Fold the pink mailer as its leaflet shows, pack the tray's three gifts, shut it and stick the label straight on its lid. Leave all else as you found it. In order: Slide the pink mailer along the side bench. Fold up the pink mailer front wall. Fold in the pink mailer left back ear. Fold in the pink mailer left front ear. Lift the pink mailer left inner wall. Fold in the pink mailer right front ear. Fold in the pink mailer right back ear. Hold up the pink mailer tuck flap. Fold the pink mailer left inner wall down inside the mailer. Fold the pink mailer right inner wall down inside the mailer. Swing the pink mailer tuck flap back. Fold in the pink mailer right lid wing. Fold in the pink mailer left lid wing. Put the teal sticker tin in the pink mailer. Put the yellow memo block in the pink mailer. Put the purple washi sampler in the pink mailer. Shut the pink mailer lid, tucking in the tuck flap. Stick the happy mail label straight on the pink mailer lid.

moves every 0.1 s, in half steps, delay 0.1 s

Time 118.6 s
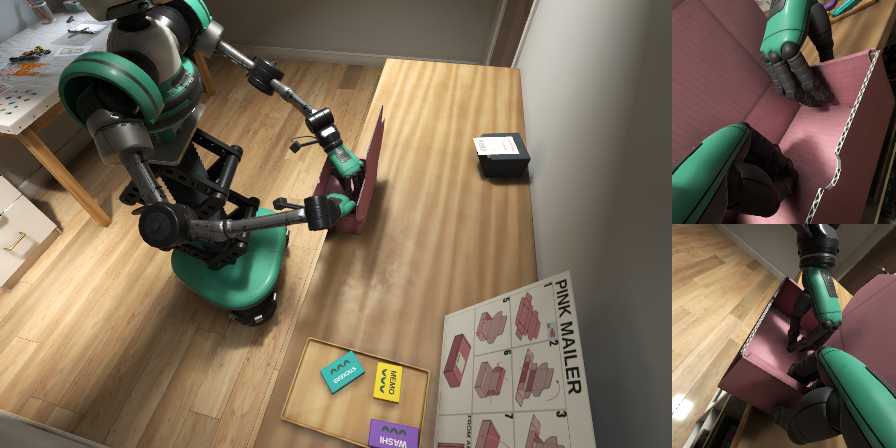C552 R490690398503600508533492594004t516540623i522558625m505560625r487562621l473563609e401651370 L499694428511598485440519578000t514454620i523449625m504452624r487449622l473447609e434656526

R561498494 L558520499t499502501
R564500493 L561520498502498501500t499502501m499497502e521464464
R554496494500500500500 L554520499t499502500i501496501e521462468
R541496496 L541520501e516468472
R526496499 L526520503e506482481
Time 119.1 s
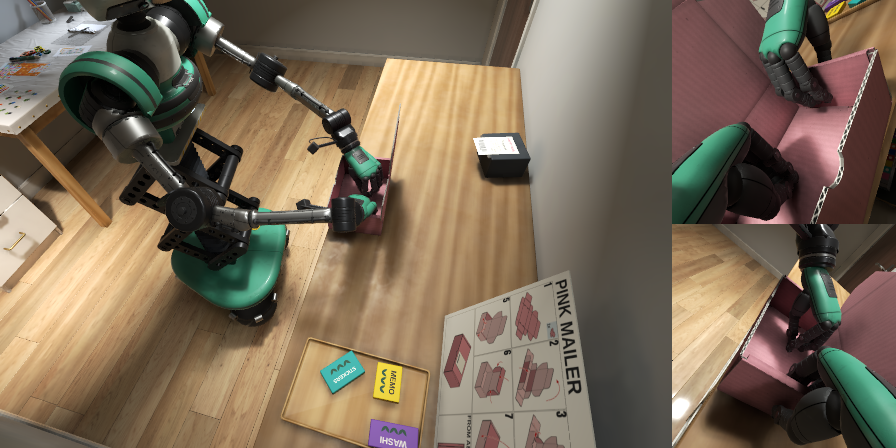C552 R503690396502600508531491595004t515540623i521558625m505561625r488562621l473564609e415647377 L512695426511598485440519577000t514456621i523450626m503453623r487449622l473447609e439648518

Lt500499500i500497500e502494489
Lt502485495i499504497m500500501
Lt504473488i498511494m500503499
L503520506503498502500t505470485i498514492m501505498
Lt505471485m501505498
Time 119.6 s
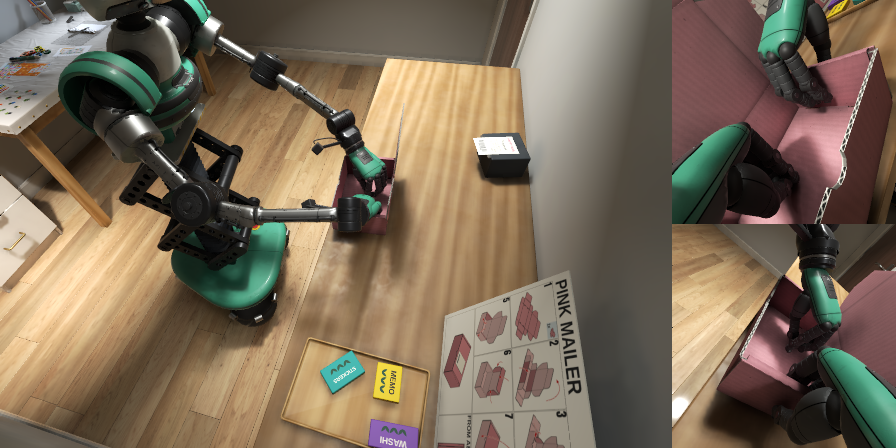C552 R505690396503600508531492595004t515540623i521558625m505561625r488563621l473565610e418645379 L514695426512598485440519577000t514452620i524452625m503453623r487449622l473447609e440646516

R503496499
R503498499t503520491i499489496m500497499r500497499l501498499 L500520507i502515492
Rt501505498i500497499m500499500r500499500l500499500 L499518506
R503488499500500500500t500499500i500501500m500501500r500501500l500501500 L494518506m503509496e502502508
R504460498500492500500t500499500i500502500m500502500r500502500l500502500 Li502514493m502509496e502500508
